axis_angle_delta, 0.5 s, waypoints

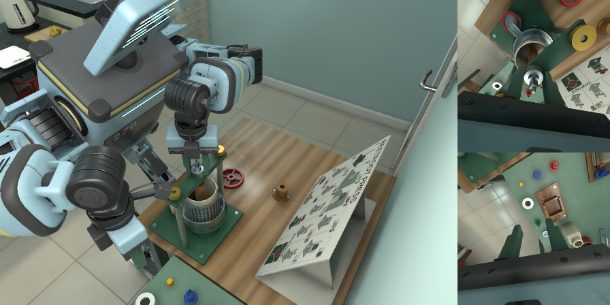R 503 -345 1038, 1 0 -100, 98 -22 1, 42. L 451 -96 1015, 0 -1 -100, 82 57 0, 31. Base. Camera 830 -473 1578, -43 58 -69, 82 58 -3

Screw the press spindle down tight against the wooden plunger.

right position: 0.0 0.0 0.0; rotation: 0.89 0.46 0.04 0.3
left position: 0.0 0.0 -0.1; rotation: 0.11 0.13 -0.98 0.6; gripper: 7.7
base: 0.0 0.0 0.0
